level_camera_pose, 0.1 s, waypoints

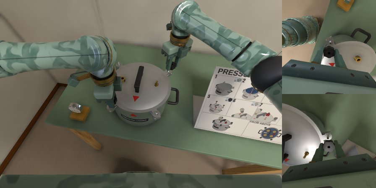R 139 414 431, 1 100 -1, 87 0 50, 34. L -105 412 250, 0 100 0, 0 0 100, 34. Base. Head 0 56. Camera 619, 0 83 56, 100 0 0
R535604358501600499587500550034 L474603312500600500500500600034 B500500500 E500500

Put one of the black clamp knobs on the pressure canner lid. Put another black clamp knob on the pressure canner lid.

R533605360501600499587500550024 L470605313500600500500500600000 E499504
